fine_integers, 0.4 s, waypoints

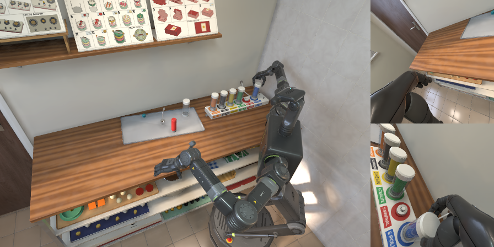R 139 -848 1019, 0 0 -100, 98 -19 0, 52, tips 15 11 125, 24 78 125, 6 78 126, -10 40 65, -21 39 59. L 509 338 1110, 0 0 -100, -100 0 0, 96, tips 15 12 123, 21 -106 124, 4 -106 125, -13 -107 122, -28 -104 102. Base. Camera 267 958 2064, 20 -71 -68, -95 -31 4
13929,-84800,101851,-24259,-19959,26,5248,1487,1090,12456,2384,7839,12545,618,7837,12550,-973,4018,6481,-2128,3919,5860,50895,33796,111050,-22215,22205,22,9600,1506,1199,12309,2108,-10566,12423,400,-10621,12529,-1253,-10689,12155,-2813,-10438,10221,0,0,0

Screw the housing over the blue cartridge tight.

13923,-84879,101883,-25819,-17885,2,3658,1594,2770,12244,2268,6840,12426,618,6817,12334,-969,4011,6052,-2092,3923,5506,50908,33801,111043,-22223,22210,28,9600,1505,1199,12309,2108,-10566,12423,400,-10621,12529,-1253,-10688,12155,-2814,-10438,10221,-12,-13,-2
